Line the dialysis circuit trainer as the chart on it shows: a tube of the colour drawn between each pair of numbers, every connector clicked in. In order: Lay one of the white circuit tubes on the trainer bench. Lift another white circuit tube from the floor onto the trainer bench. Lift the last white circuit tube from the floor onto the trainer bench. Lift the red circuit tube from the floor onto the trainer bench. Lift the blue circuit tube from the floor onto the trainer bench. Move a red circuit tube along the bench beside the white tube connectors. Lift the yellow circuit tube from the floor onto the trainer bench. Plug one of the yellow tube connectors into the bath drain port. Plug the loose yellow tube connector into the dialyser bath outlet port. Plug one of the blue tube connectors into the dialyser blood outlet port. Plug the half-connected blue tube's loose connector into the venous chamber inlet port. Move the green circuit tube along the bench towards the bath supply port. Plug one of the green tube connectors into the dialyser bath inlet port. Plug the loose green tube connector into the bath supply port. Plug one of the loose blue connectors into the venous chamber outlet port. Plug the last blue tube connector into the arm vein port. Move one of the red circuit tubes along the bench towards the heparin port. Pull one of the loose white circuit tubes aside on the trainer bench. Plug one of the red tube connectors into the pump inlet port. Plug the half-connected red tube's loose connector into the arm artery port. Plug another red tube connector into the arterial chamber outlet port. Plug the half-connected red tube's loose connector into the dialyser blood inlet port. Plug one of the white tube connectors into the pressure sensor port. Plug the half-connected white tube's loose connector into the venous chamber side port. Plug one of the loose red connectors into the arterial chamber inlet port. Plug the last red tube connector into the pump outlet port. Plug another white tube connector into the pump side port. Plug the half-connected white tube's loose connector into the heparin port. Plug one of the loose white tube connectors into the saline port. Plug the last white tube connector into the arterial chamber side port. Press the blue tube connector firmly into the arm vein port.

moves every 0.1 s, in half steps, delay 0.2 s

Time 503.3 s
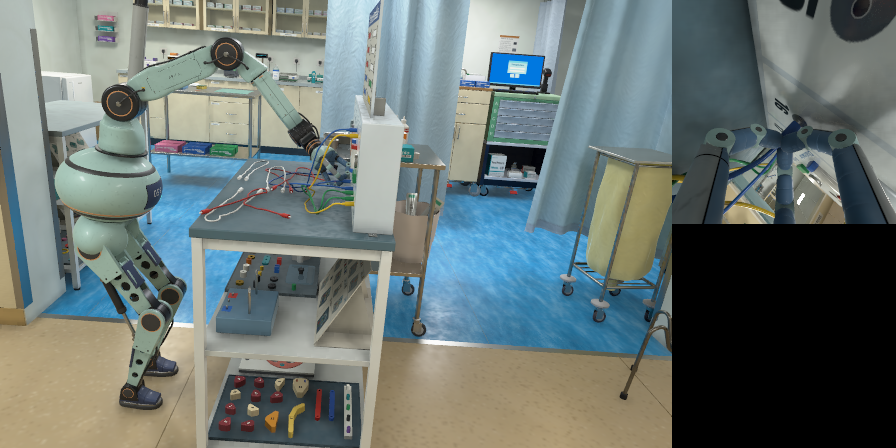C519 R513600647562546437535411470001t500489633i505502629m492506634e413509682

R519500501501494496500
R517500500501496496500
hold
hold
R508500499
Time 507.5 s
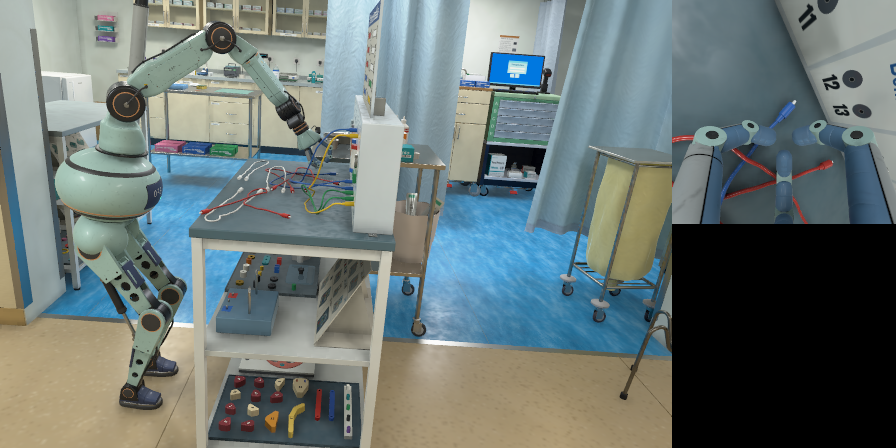C519 R495609733557582501543471414021t500482633i516509633m484510633e401498704

hold
hold
hold
hold
hold
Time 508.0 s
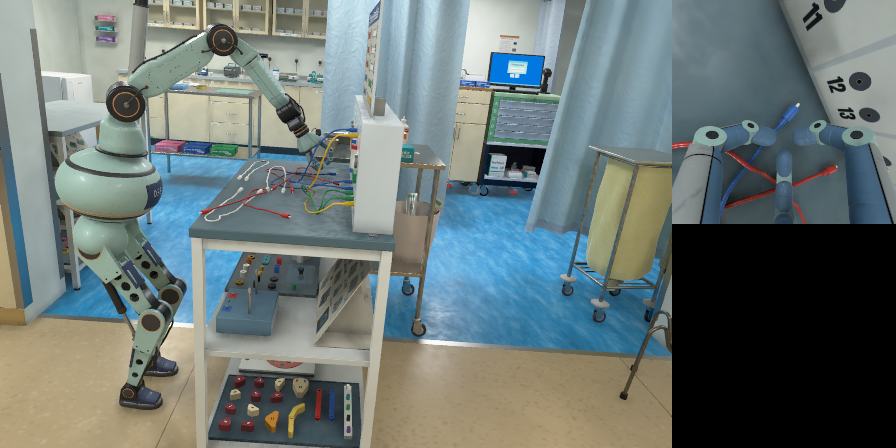C519 R495610733558582501543471414021t500482633i516509633m484510633e402499704

hold
R509500501
R519502504500498500500
R528510505500496500500
R531516505500494500500
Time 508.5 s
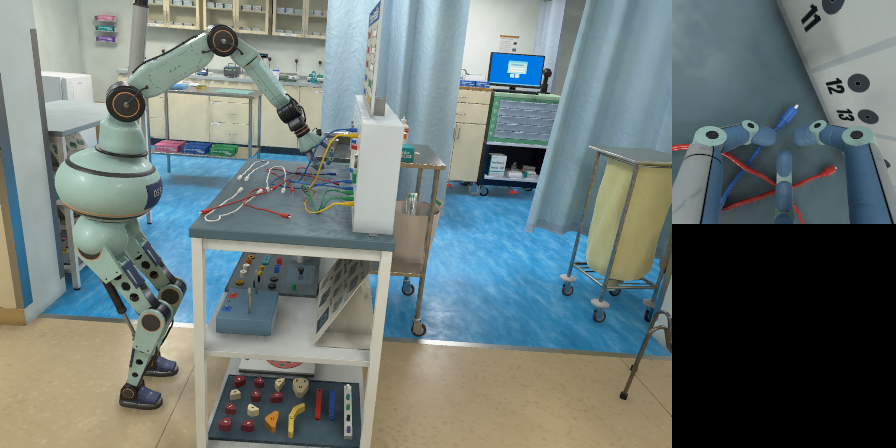C519 R497610733558582501543471415021t500482633i516509633m484510633e403500704

R521522505500494500500
R510524503
R503522500
R501514498
R500508500
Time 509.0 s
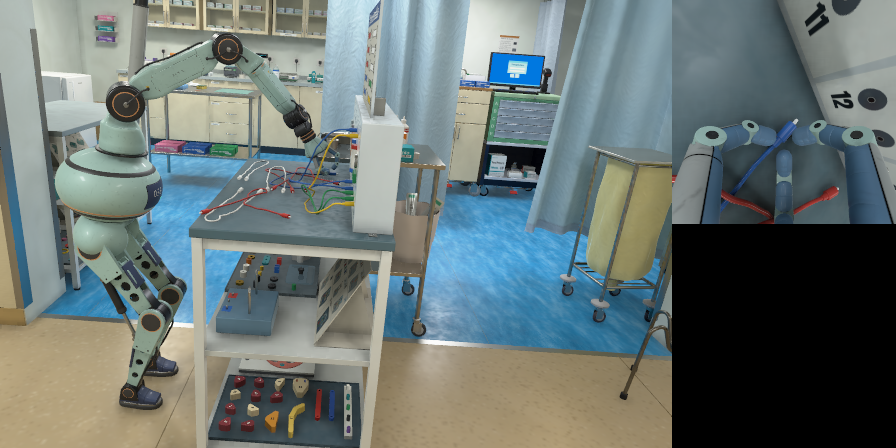C519 R502615734557582503546471416021t500482633i516509633m484510633e406506705

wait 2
Rt500505500i495497500m504497500
R500504500
Rm504497500
Rt500504500i495497500m504497500
Rt500504500i499500499m504497500
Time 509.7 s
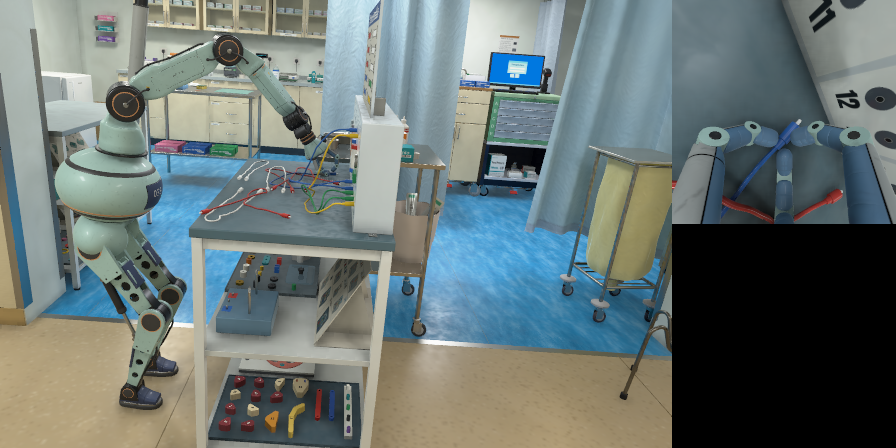C519 R502616734557582504546471416013t500486632i513507633m487508633e407507705

Rt500504500m504497500
Rt500500499i498499499m501499500
Rt500503497i493496496m505497496
Rt500504497m506496495
R500504500m505497496
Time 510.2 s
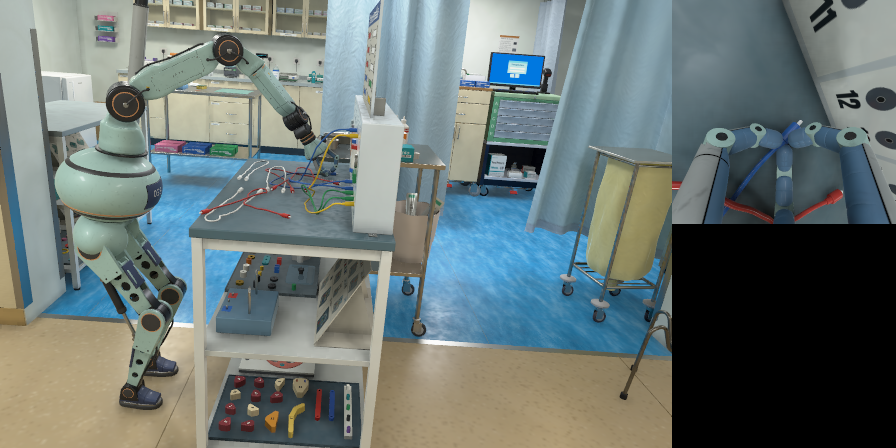C519 R502616734558582504546471416008t500489633i512507632m490506633e407507705

Rm506496495
Rt500505497i494497498
Ri494496497m507495494
Rt500506496m508495494
R498502499i494496498m509494493
R498494499t500507495i494497498m509494492
R500482500t500508495i494497497m509493492
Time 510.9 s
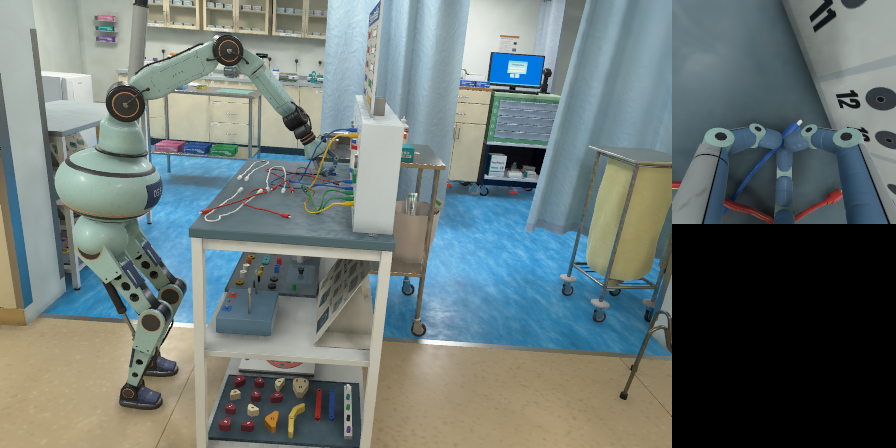C519 R502616734558582504546471416003t500489633i506504629m491506633e407507705

R500472497t500507496i495498498m509494493
R499466494
R501460488m509493493
R500464486t500507495i495497497
R500470486
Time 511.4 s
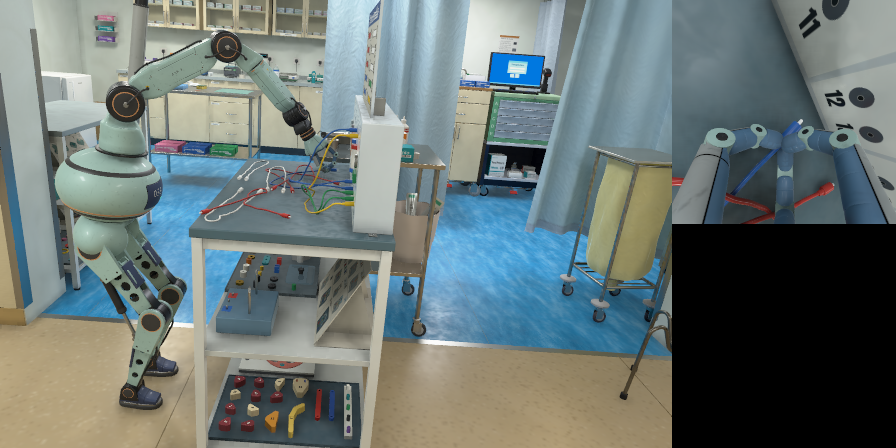C519 R501610733557582504546471416002t500490633i505503629m491507633e404502703

R500484490
hold
hold
R499500502
hold
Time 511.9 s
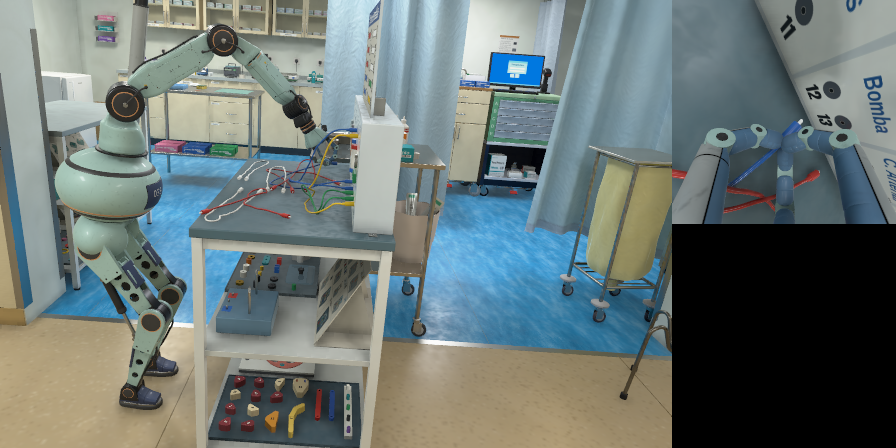C519 R502605731557582504546471416002t500490633i505503629m491506633e403499702

hold
hold
R497486498
R492470494
R483454486
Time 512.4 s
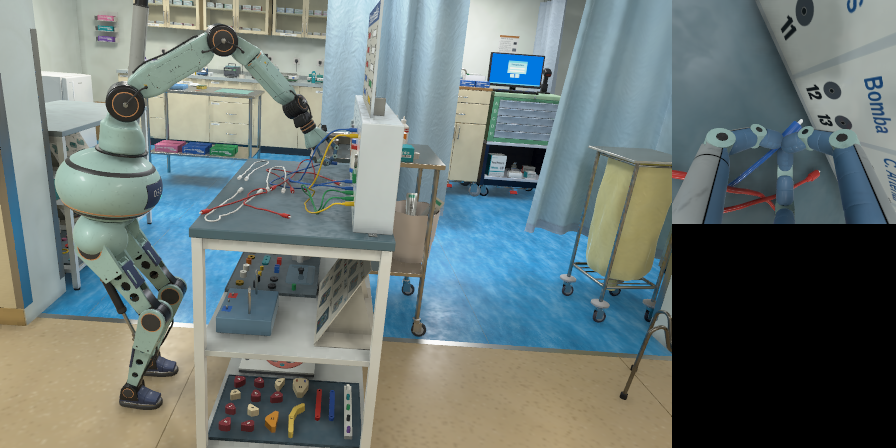C519 R501605731557582503546471416002t500490633i505503629m491506633e402498701

R473442476
R459430461500502500500
R449424447500504500500t500508495m510493492
R448418436500506503500
R452418426500506503500t500509494i493496496m512492491
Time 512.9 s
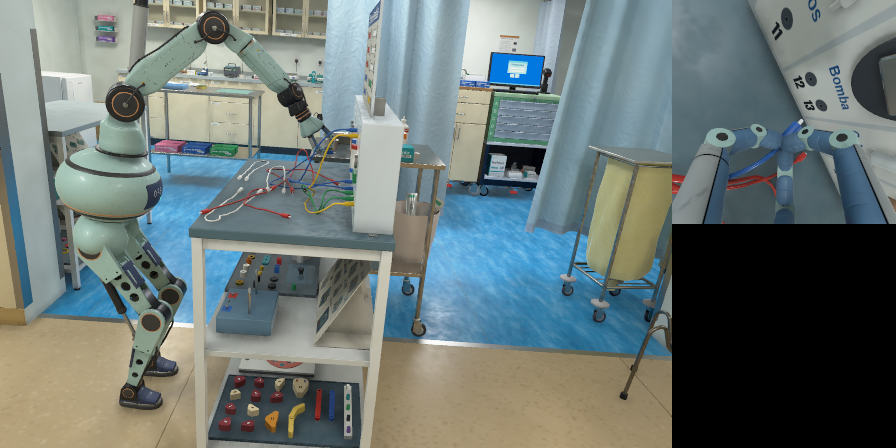C519 R494590724558581503546471416002t500490633i505503629m491506633e392484695

R459422419499506502500t500510493i492495495m513491489
R471426413499506502500i491495494
R489428409499506502500t500511492m514490488
R507432404500506500500
R532440407500506500500t500510493i493496495m512491490
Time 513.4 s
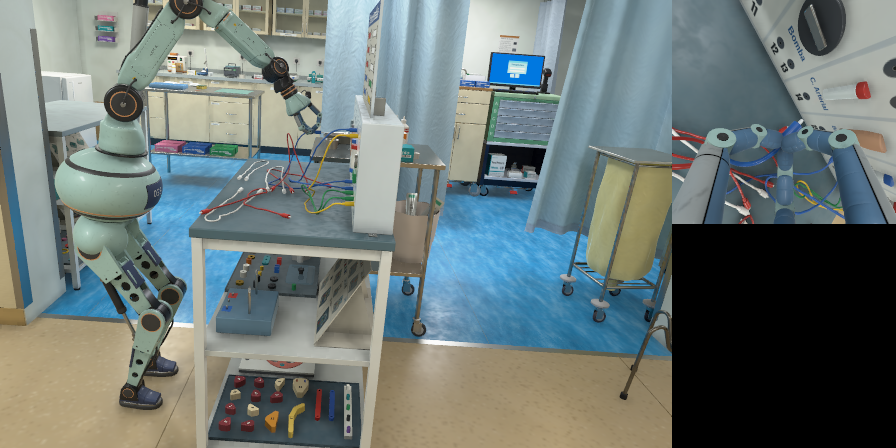C519 R484568703558582501541471414001t500490633i504503629m491506634e375470683

R556450415497506500500t500508494i495497496m510492491
R573464432497506500500
R578476450
R568486470t500509493i493496495m512492490
R556492483t500508494i494497497m510492491
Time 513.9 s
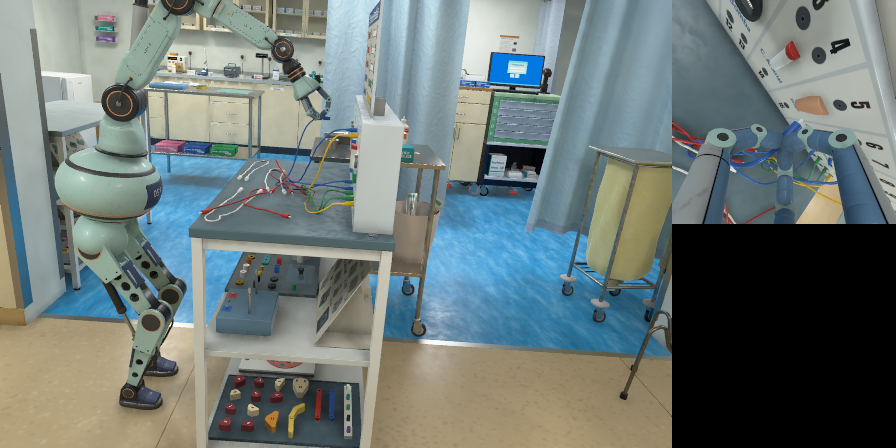C519 R495555683557582498537471412001t500490634i504503629m491506634e378472679

R542498493
R528500498
R514498500
hold
R500500500501502498500
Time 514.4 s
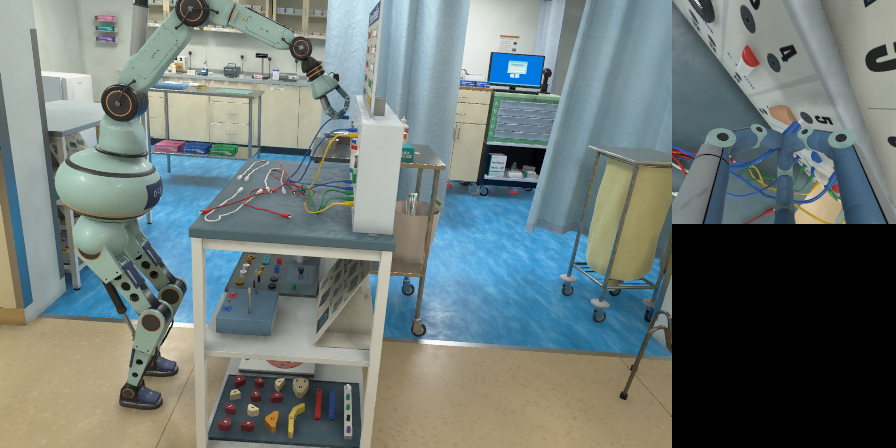C519 R508554678557582497537471412001t500490634i504503630m491506634e388479678

hold
hold
hold
R500502497
R501504496
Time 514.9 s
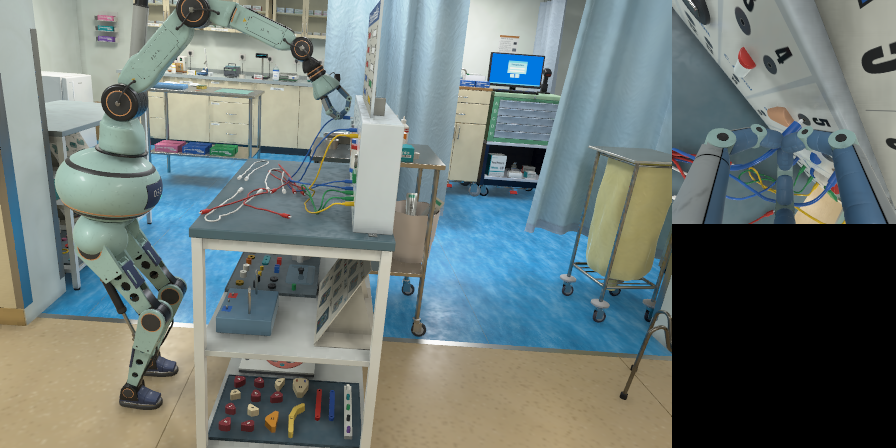C519 R509554678558582497536471411001t500490634i504503630m491506634e389479678

R502508494
R503510492
R504510491499500502500
R504510491
R506510492
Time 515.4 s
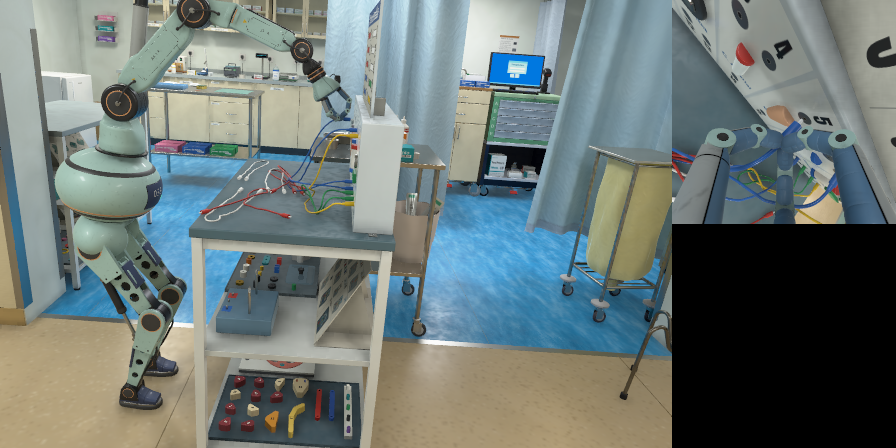C519 R509555677558582497536471411001t500490634i504503630m491506634e390480677

R506510492500500503500
R507508493
R511506495
R511504498
R510502500
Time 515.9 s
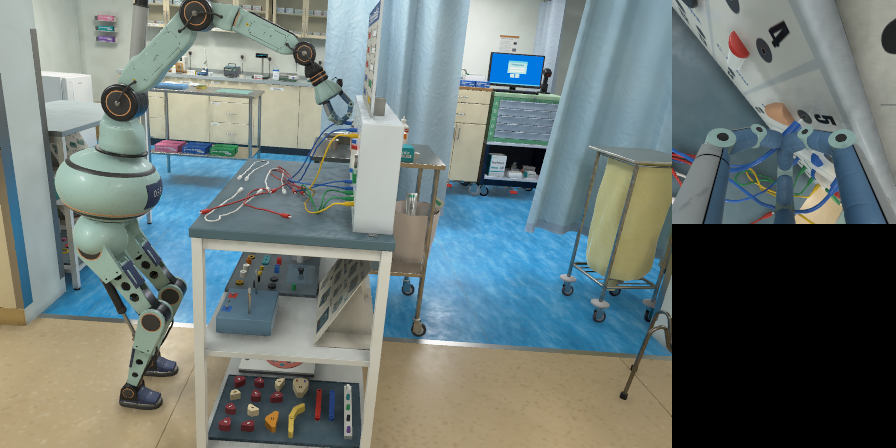C519 R511558675556583497536472411001t500490634i504503630m491506634e392482676

R509500501
R509500501t500510493i494496496m512492490
R507500500i492496495m513491489
Rt500512492i491495494m514491488
hold
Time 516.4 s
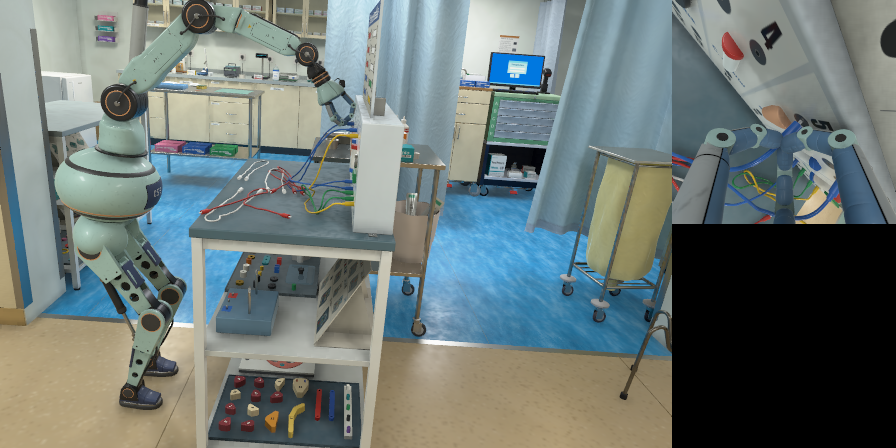C519 R513558675556583497537472411001t500490634i504502629m491506634e394483676

hold
R508502499500500490500
R513502499500498483500
R516500499500498483500
R518500498498500486500
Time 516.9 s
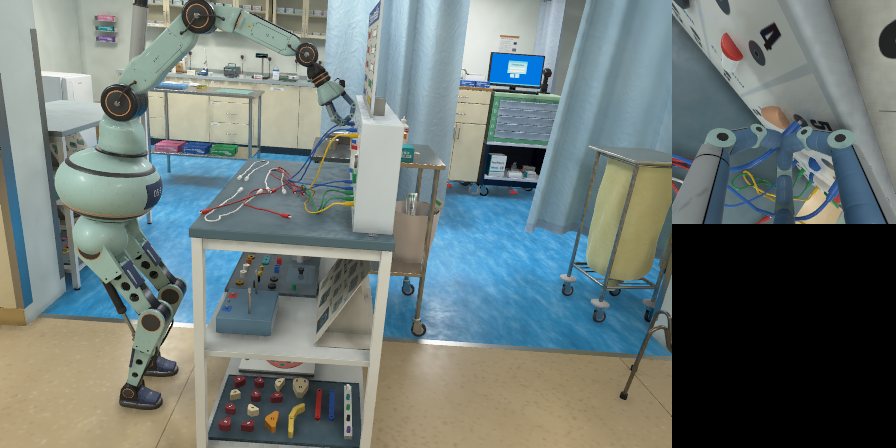C519 R513558675558581497536471411001t500490634i504502630m491506634e393483676

R518500498498500489500
R516502499500500493500
hold
hold
R511502498
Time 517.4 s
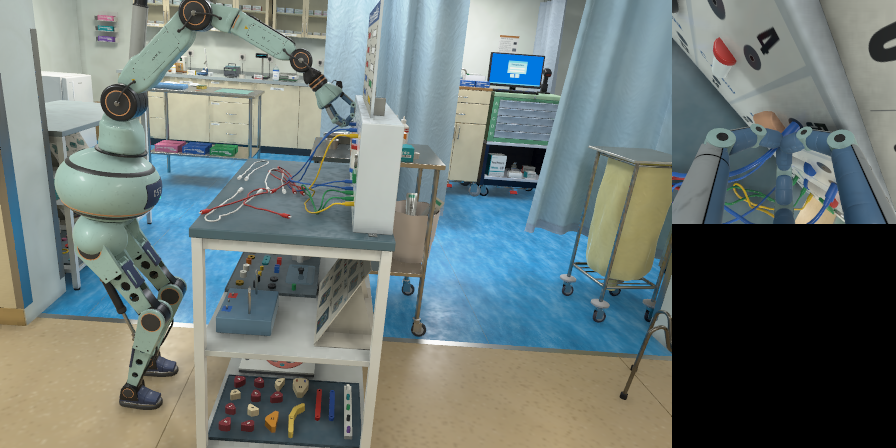C519 R514558675567574497533467412001t500489634i503502629m491506634e391482676

R504502498
R501502498
R500502497
hold
hold
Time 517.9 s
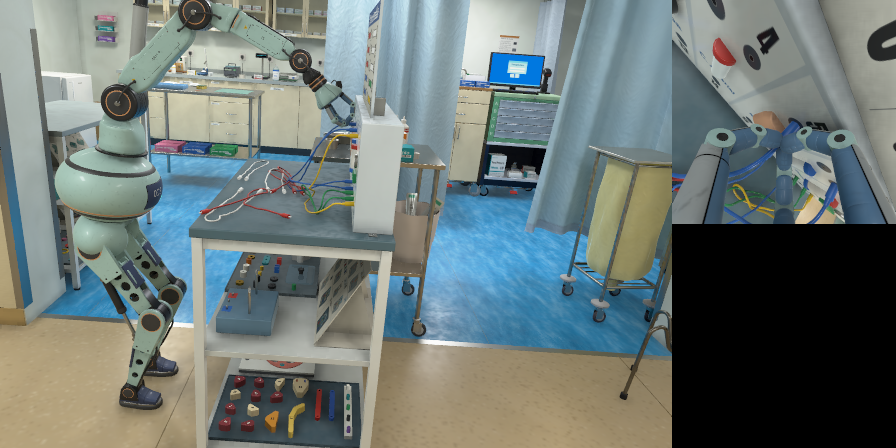C519 R514558675567574497533467412001t500490634i504502630m491506634e391481676

R501500498
Rt500507494i496498496m510494491
Rt500498497i505503500m501499495
R498500499t500492499i511506502m494503498
R496498499t500491500i512507503m492503499
R492496501t500492501i509505503m492504501
R489496502t500497500m496502501
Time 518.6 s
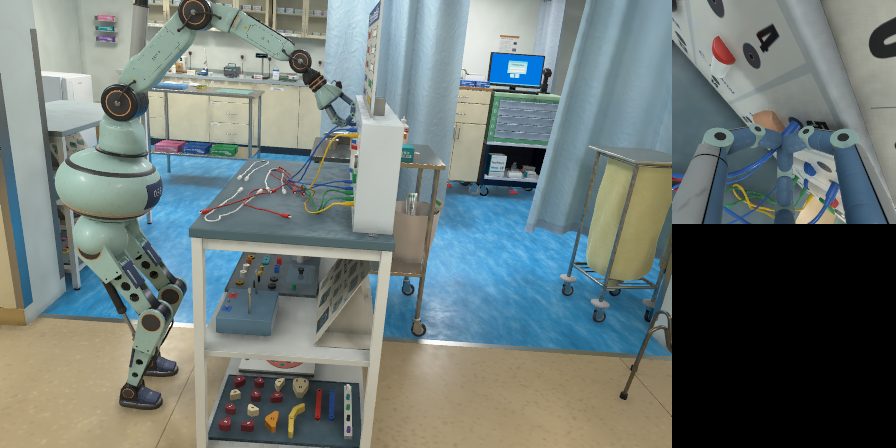C519 R514558674567574497533467412010t500486632i510506630m489507631e390480676

R484496501t500500499
R480488501
R474482501t500501500
R462480505500500500500
R447480512499498502500
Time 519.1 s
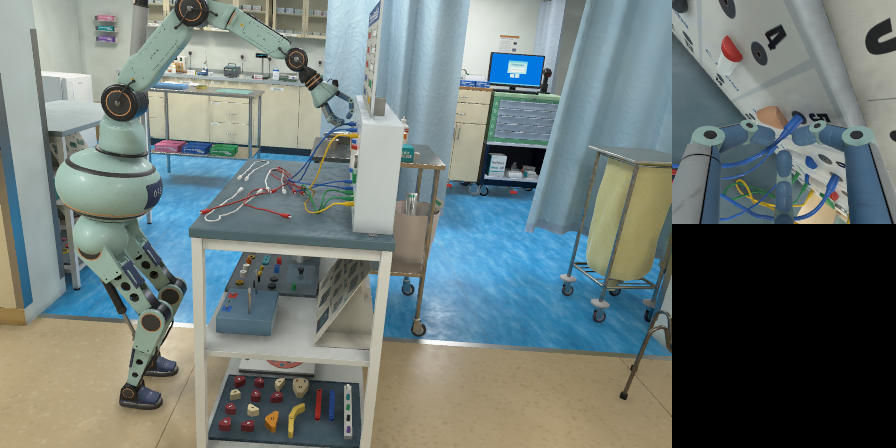C519 R510556675567574497533466412022t500481632i516509632m484510633e386477676

R430492526494484508500
R421510542488470514500
R429528552486462517500
R441540556485458521500
R455546554484456523500
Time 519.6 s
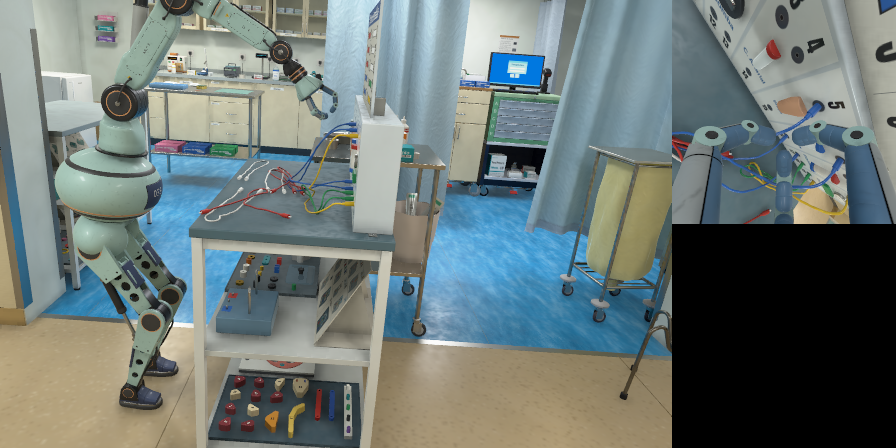C519 R495554680564577501544464418021t500482633i516509632m484510633e375470677

R460548553484454523500
R466550552484454523500
R471550548484454523500
R474552548484454523500
R474554548484454523500
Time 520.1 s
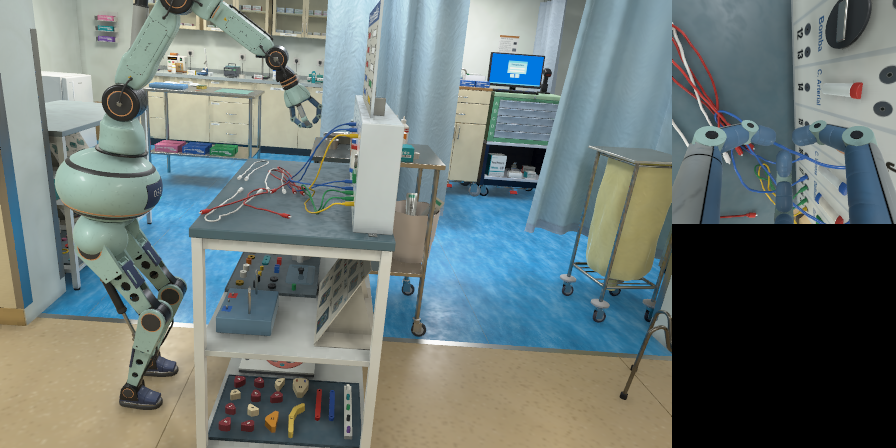C519 R481568696544589511581466453021t500482633i516509632m484510633e377472680

R475554549485456521500
R476558551484454523500
R477560550482456522500
R476564551483456520500
R477566550486460520500
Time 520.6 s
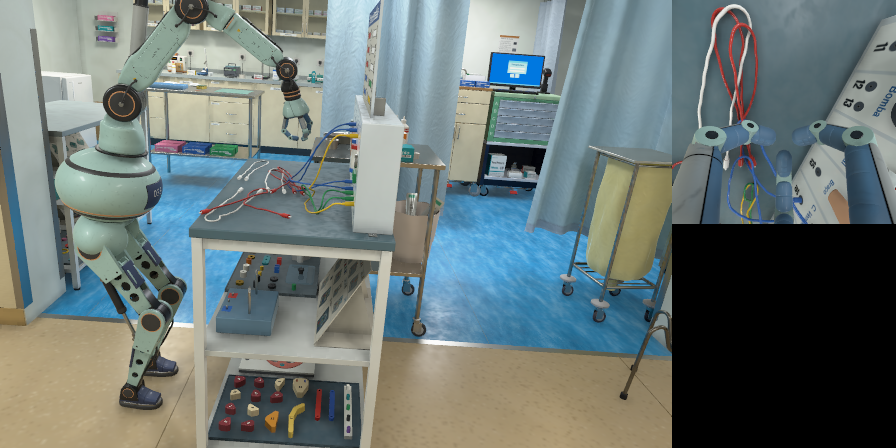C519 R473583709519598510598481497021t500482633i516509632m484510633e388479687

R479568547487464518500
R484566540490470515500
R487558532493478510500
R491544520497488505500
R496532509
